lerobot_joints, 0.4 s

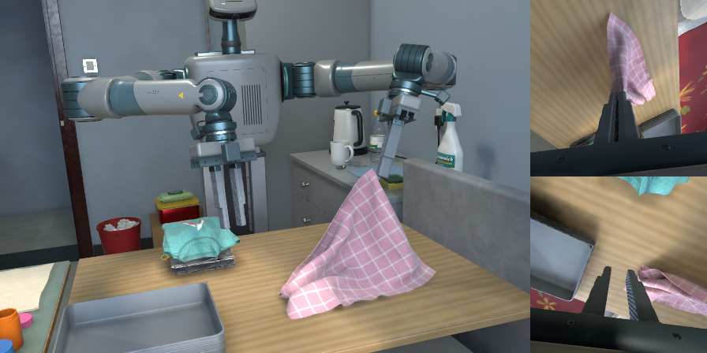R joints 91 27 -91 87 82 -82 41, 721 -122 163, 20 4 -98, -34 94 -4, 26. L joints 92 47 -85 93 99 -74 -56, 692 224 226, 17 -36 -92, 96 -14 23, 2. Torso joints 677. Base. Camera 1679 -246 478, -95 20 -23, 21 98 -5
{"right_j1.pos": 91.2, "right_j2.pos": 27.3, "right_j3.pos": -90.9, "right_j4.pos": 87.2, "right_j5.pos": 81.6, "right_j6.pos": -81.9, "right_j7.pos": 40.7, "right_grip.pos": 20, "left_j1.pos": 92.0, "left_j2.pos": 47.3, "left_j3.pos": -84.8, "left_j4.pos": 92.6, "left_j5.pos": 99.4, "left_j6.pos": -74.1, "left_j7.pos": -55.6, "left_grip.pos": 2, "t1.pos": 677.2, "forward.pos": 0.0, "left.pos": 0.0, "turn_left.pos": 0.0}

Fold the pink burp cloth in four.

{"right_j1.pos": 90.9, "right_j2.pos": 27.3, "right_j3.pos": -91.0, "right_j4.pos": 87.1, "right_j5.pos": 81.4, "right_j6.pos": -81.6, "right_j7.pos": 40.7, "right_grip.pos": 20, "left_j1.pos": 96.6, "left_j2.pos": 47.7, "left_j3.pos": -83.9, "left_j4.pos": 95.7, "left_j5.pos": 101.9, "left_j6.pos": -77.3, "left_j7.pos": -44.5, "left_grip.pos": 3, "t1.pos": 680.6, "forward.pos": 0.0, "left.pos": 0.2, "turn_left.pos": 0.0}
